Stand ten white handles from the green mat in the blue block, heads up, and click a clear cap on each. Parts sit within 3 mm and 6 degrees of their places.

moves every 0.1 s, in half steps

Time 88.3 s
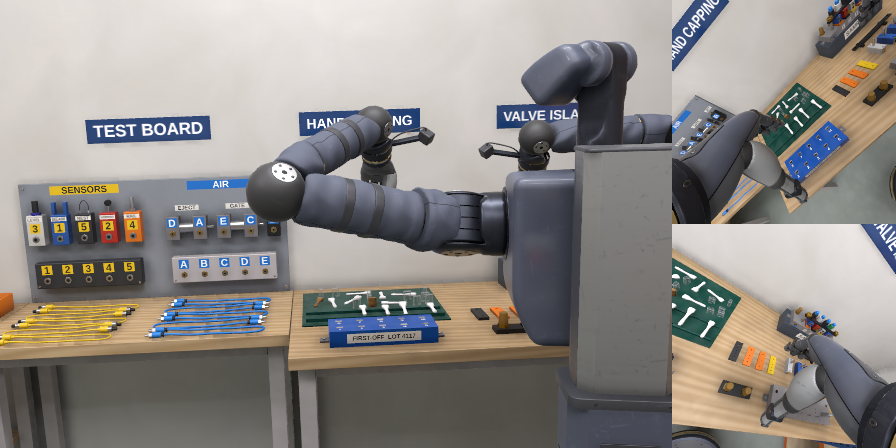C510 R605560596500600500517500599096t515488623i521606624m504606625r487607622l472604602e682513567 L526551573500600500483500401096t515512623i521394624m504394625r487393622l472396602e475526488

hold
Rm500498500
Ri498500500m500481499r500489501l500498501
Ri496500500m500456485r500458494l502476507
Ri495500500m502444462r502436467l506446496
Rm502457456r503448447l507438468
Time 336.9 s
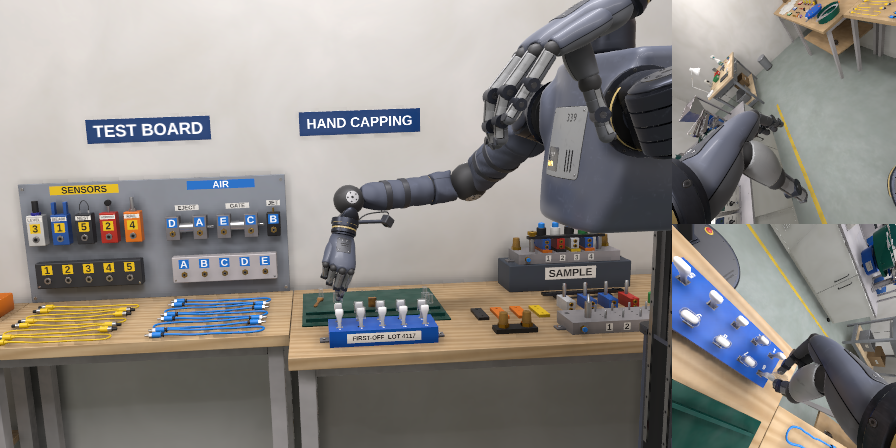C510 R498600597475594525501526403001t516535625i517557626m506545563r490543556l478542550e582540626 L554505408500600500600500504096t515512623i521394624m504394625r487393622l472396602e647481375

R500508500
R500506503
R500502506494500500500
R501502508479500500500
R501504511467500498500
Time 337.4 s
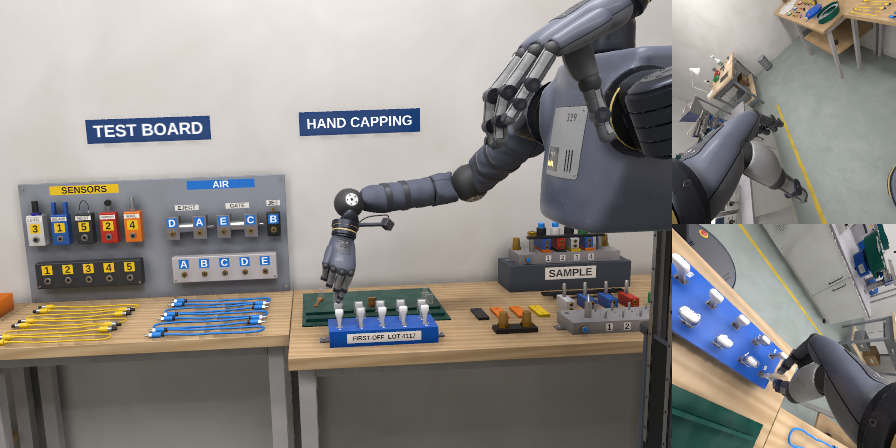C510 R498601597475595518501519402001t516535625i517557626m506545563r490543556l478542550e583541626 L554505407500600500600500504096t515512623i521394624m504394625r487393622l472396602e647481375

R500506513462500499500
R499508510469500500500
R499510504484500500500
R498512499
R498510499
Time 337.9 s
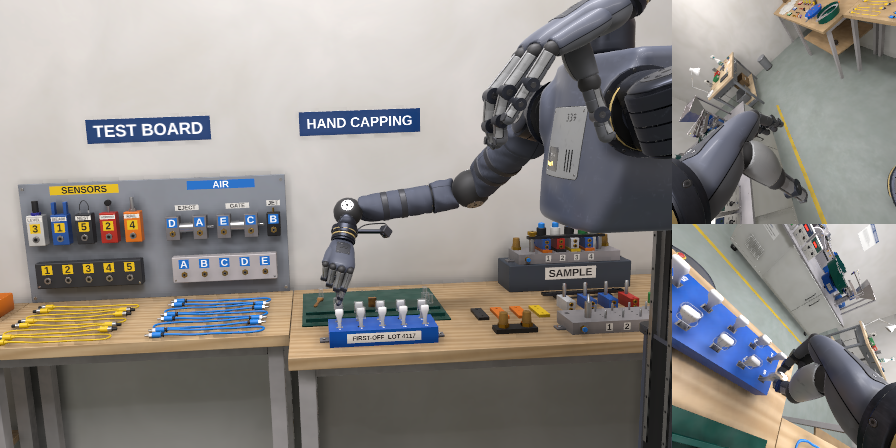C510 R498604598476597497501498400001t516535625i517557626m506545563r490543556l478542550e583544624 L554505408500600500600500504096t515512623i521394624m504394625r487393622l472396602e647481375

R500510500
R500512500
R502512501
R500508500
hold
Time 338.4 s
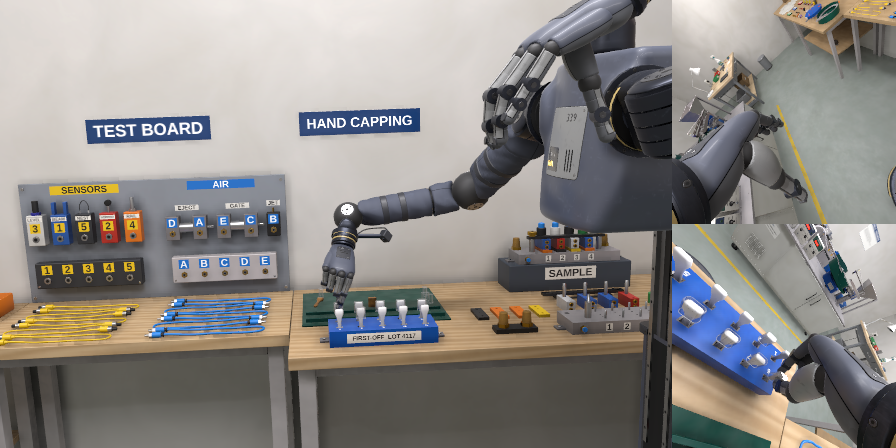C510 R498606599476597498501498400001t516535625i517557626m506545563r490543556l478542550e583545623 L554505408500600500600500504096t515512623i521394624m504394625r487393622l472396602e647481375

hold
hold
Rt502509497i501492497
Rt501504499i500496499
Rt500499500i500501500
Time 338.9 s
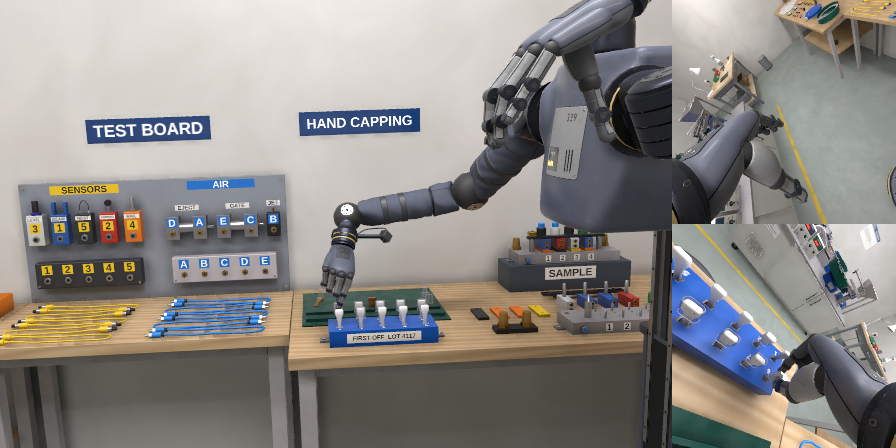C510 R498606598476597498501498400001t516535625i516558626m506545563r490543556l478542550e582545623 L554505408500600500600500504096t515512623i521394624m504394625r487393622l472396602e647481375

Rt500498500i500502500
Rt500497500i500503500
Rt500496500i500504500
Rt500491500i499509500m500500502r500499502l500499501
Rt500491500i499510500m500499507r500498506l501498505
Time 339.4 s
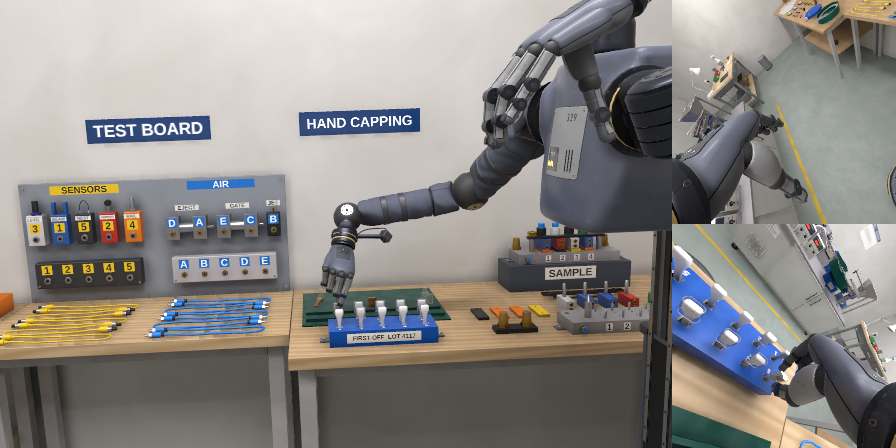C510 R498607598476597498501498400012t515527625i516565626m506545564r490542557l478541551e582545623 L554505408500600500600500504096t515512623i521394624m504394625r487393622l472396602e647481375

Rt500494500m500500506r500499505l500498504
Rm500500503r500499503l501499506
Rm500498504r500500502l500499504
Rm500499505l501499504
Rm500499504r500500502l500500502
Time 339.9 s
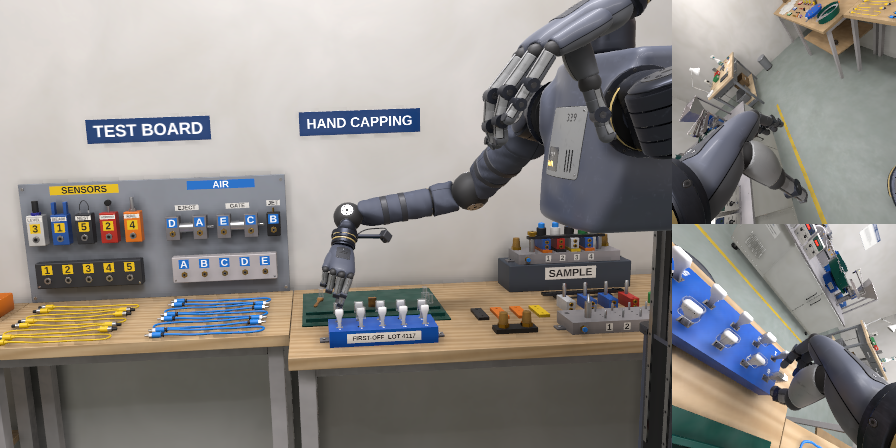C510 R498607598476597498501498400018t515523625i515571626m507543572r490541562l479539558e582545623 L554505408500600500600500504096t515512623i521394624m504394625r487393622l472396602e647481375

Rr500500502l500500502
Rm500501502
Ri500500499r500500502
hold
R500496500
R500492500r500499501
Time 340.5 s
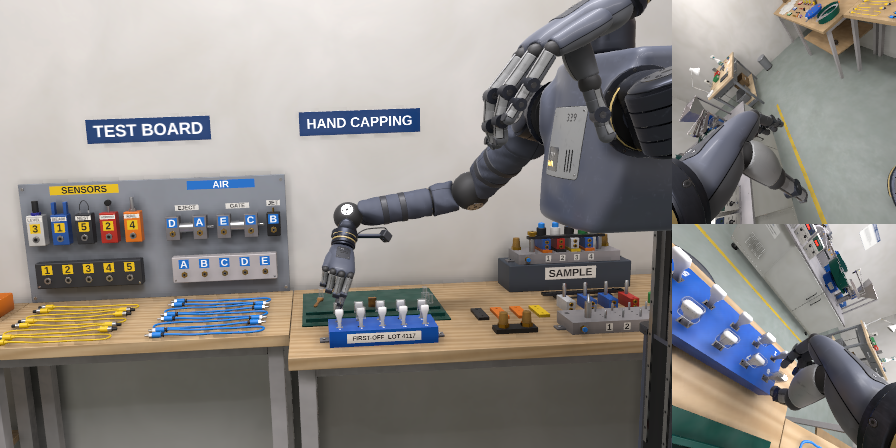C510 R498606598476597498501498400019t515523625i515570625m507544575r490541565l478539560e582545623 L554505408500600500600500504096t515512623i521394624m504394625r487393622l472396602e647481375

R500482500
R502472501
R508470507497508497500
R517476514494520495500
R526486525492530491500
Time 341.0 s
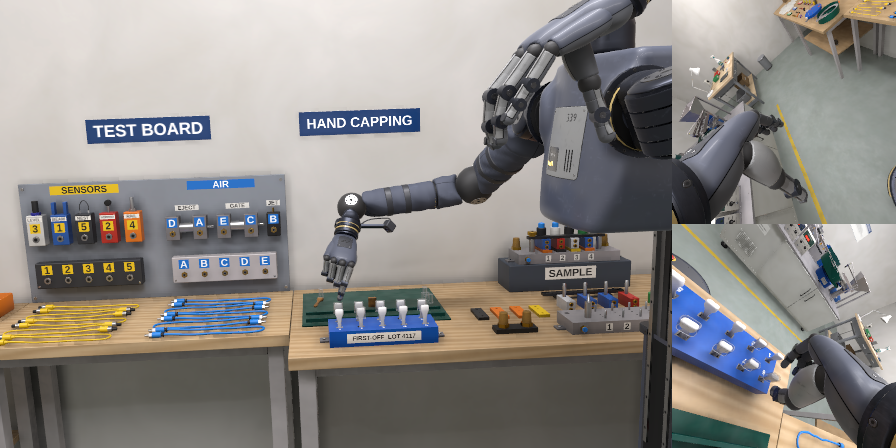C510 R500600600478598497491495400019t515523625i515571625m507544575r490540566l478539560e586542626 L554505407500600500600500504096t515512623i521394624m504394625r487393622l472396602e647481375

R535494536491534489500
R544504543491536489500e555464528
R552510547492538491500
R557512554492538491500
R561512558491536489500
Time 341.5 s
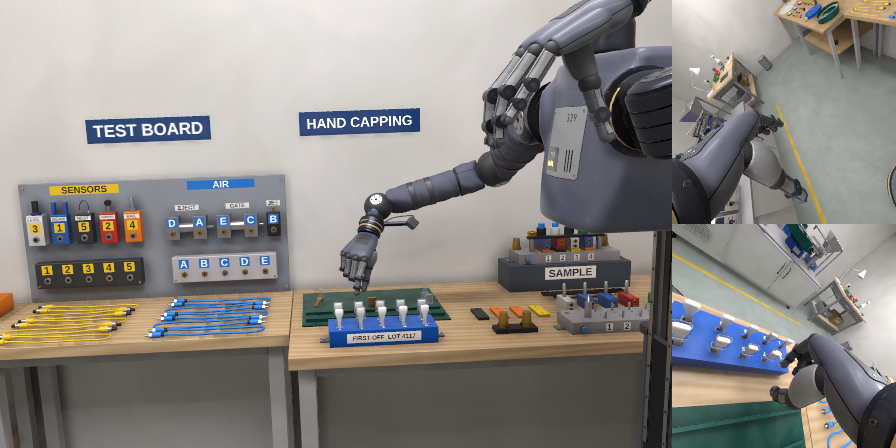C510 R514601613486599496458490410019t515523625i515571625m507544575r490540566l478539560e600532633 L554505408500600500600500504096t515512623i521394624m504394625r487393622l472396602e647481375

R566514562491536489500
R569516564492536488500
R572516567492536488500
R573516568492538488500
R575516569492538488500
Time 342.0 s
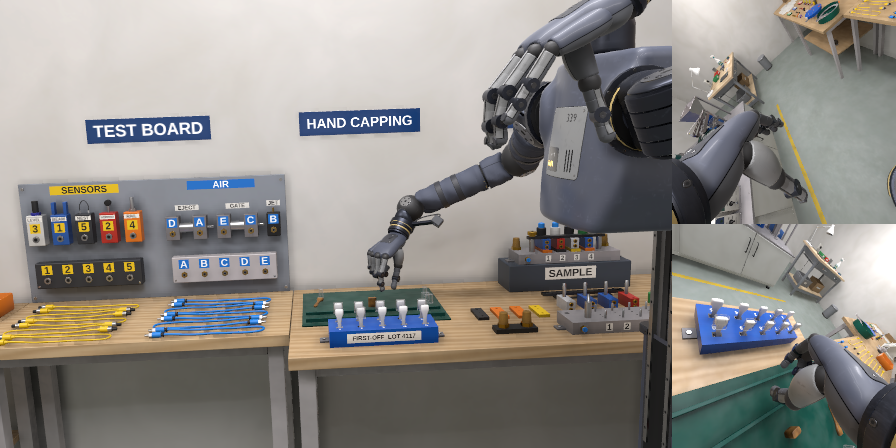C510 R532605630494599491429489431019t515523625i515571625m507544575r490540566l478539560e616527634 L554505408500600500600500504096t515512623i521394624m504394625r487393622l472396602e647481375

R573516568491536489500e556502487
R569516564491536489500e547500488
R566516562492536488500
R563516559492536488500e538512483
R558516555492536488500e535520480
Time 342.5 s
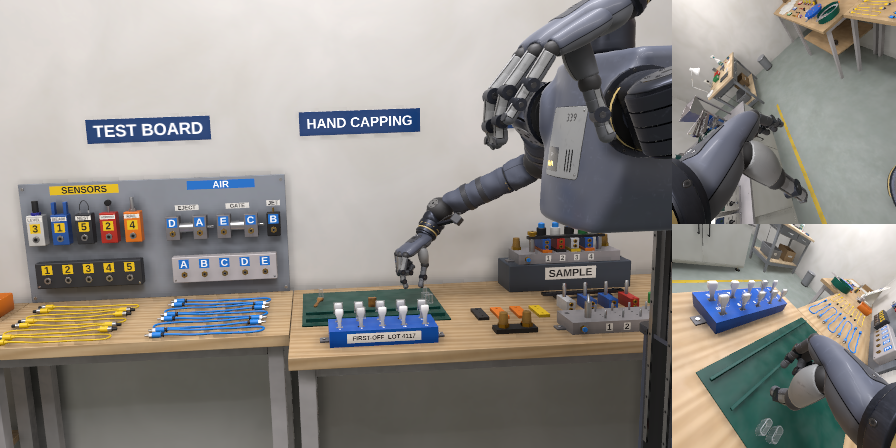C510 R550609647499599483409492459019t515523625i515571625m507544575r490540566l478539560e629528631 L554505408500600500600500504096t515512623i521394624m504394625r487393622l472396602e647481375

R551516549494538489500
R544516543494536489500e523518483
R535516536492534491500e517514486
R528516526492532491500e512508492
R517512517495522493500
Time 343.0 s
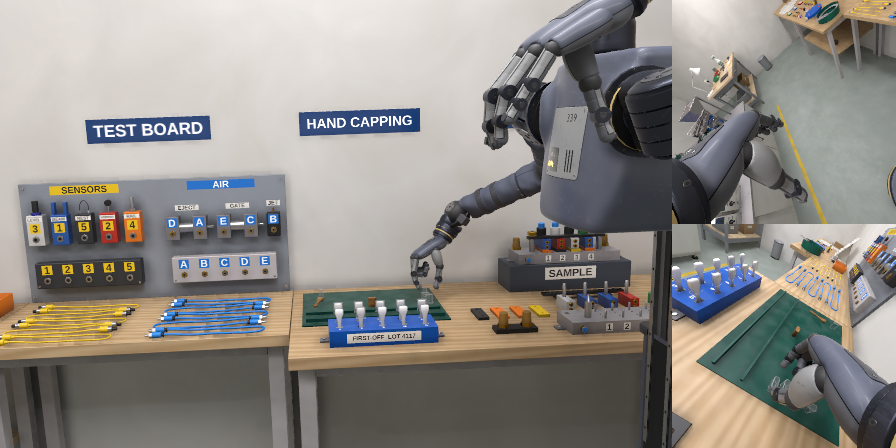C510 R560613656502597476401499489019t515523625i515571625m507544575r490540566l478539560e635532627 L554505408500600500600500504096t515512623i521394624m504394625r487393622l472396602e647481375

hold
hold
hold
hold
R500510497
R500520497501498498500
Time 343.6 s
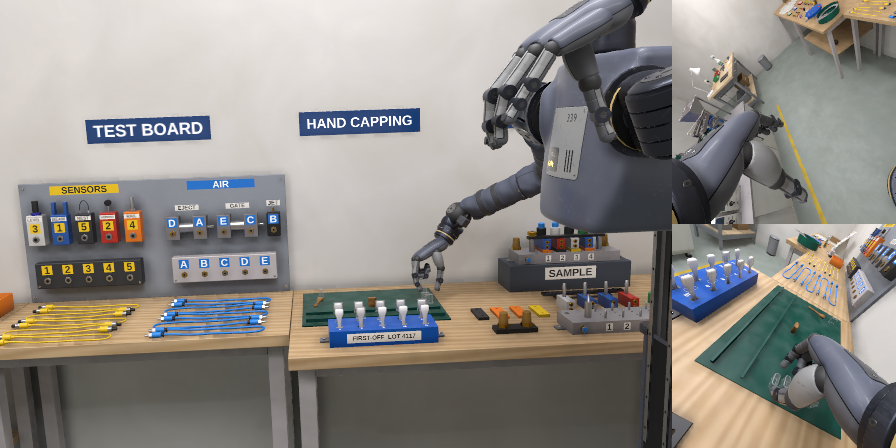C510 R561615656502597476400500491019t515523625i515571625m507544575r490540566l478539560e635533626 L554505408500600500600500504096t515512623i521394624m504394625r487393622l472396602e647481375

R500524497
R498522499
R500518500
R500510500
R500504500
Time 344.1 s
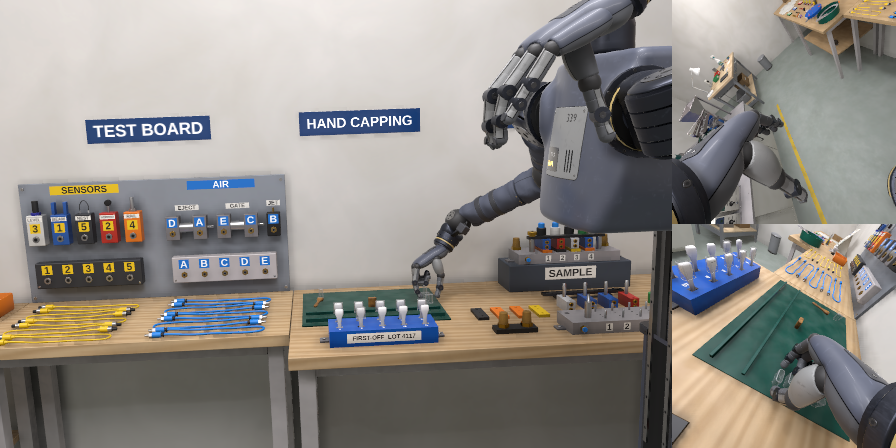C510 R561619656503597476400500490019t515523625i515571625m507544575r490540566l478539560e633536626 L554505408500600500600500504096t515512623i521394624m504394625r487393622l472396602e647481375

R500502500
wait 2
Rt500505499i500497500
Rt500506499
Rt500506500i500497501
Ri500496500
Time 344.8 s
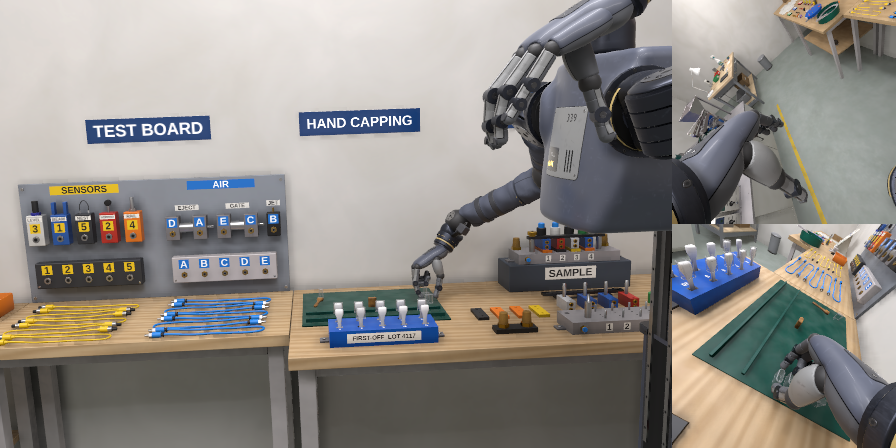C510 R561620656503597476400500490012t515528624i516568625m507544575r490540566l478539560e633536626 L554505408500600500600500504096t515512623i521394624m504394625r487393622l472396602e647481375

Rt500503500i500496500
Rt500504500i500494500
Rt499500500i500499500
Rt500504499i500496499m500500499r500500499l501500499
Rt501509497i501492497m500500497r500500497l501500497
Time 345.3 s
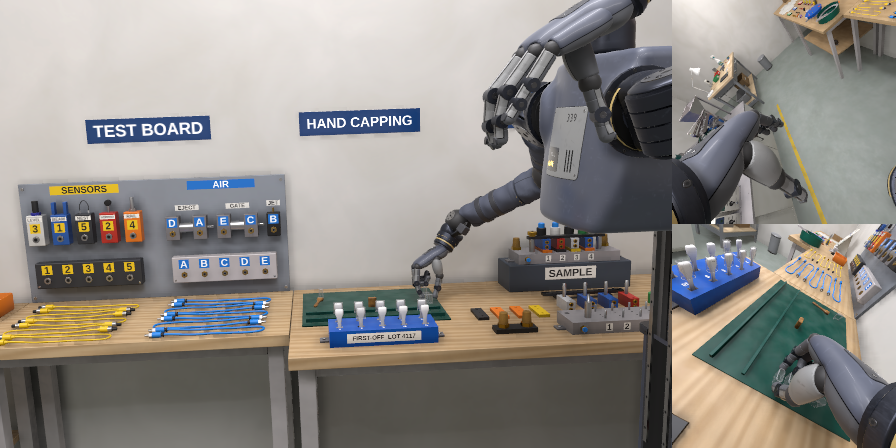C510 R561620656503597476400500490010t515530625i515565626m507544575r490540566l479539560e633536626 L554505408500600500600500504096t515512623i521394624m504394625r487393622l472396602e647481375

hold
R500496500t501509498i501491498m500500497r500500497l501500497
R500472500m500500497r500500497l501500497
R500448497m500500497
R497450485497500500500m500500497r500500497l500500498e526486494
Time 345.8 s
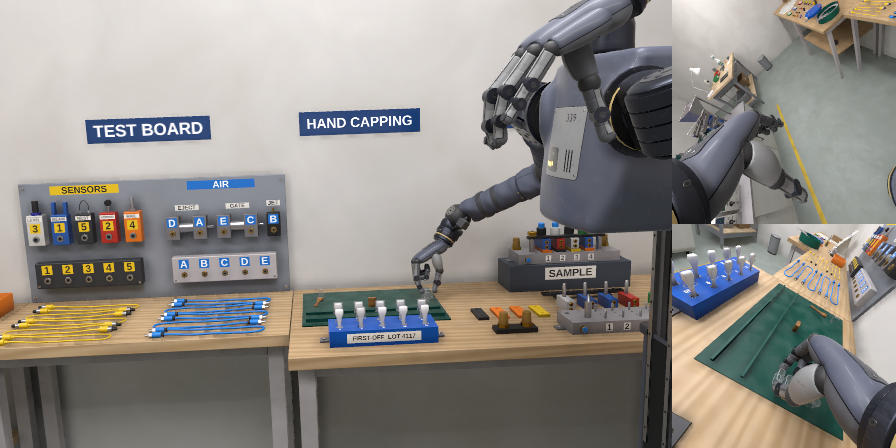C510 R561614656503597476400500490008t515531624i515564626m507544570r491540561l480539555e636533626 L554505408500600500600500504096t515512623i521394624m504394625r487393622l472396602e647481375

R493464468494502500500m500500497r499500497l500500498e524508484
R489474451492502501500e526520475
R487476436490502499500m500500497r500501498l500501498e526530470
R484478423489502498500e527538462
R482476413489502498500m500500497r500501498e526528467
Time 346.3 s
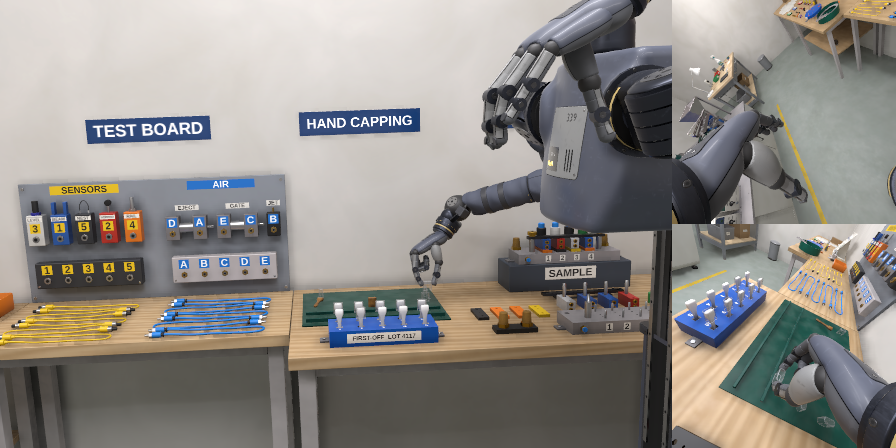C510 R558606642503595469400500492008t515531624i515564626m507544566r490540558l479540552e643538619 L554505408500600500600500504096t515512623i521394624m504394625r487393622l472396602e647481375

R480476406490502499500e524528466
R481476402489502501500m500501498r499501499l500501499e523520470
R480476401487502500500e518510479
R481476399487502500500e515516476
R480476404489502498500t500509498r500502499l500501499e510528469
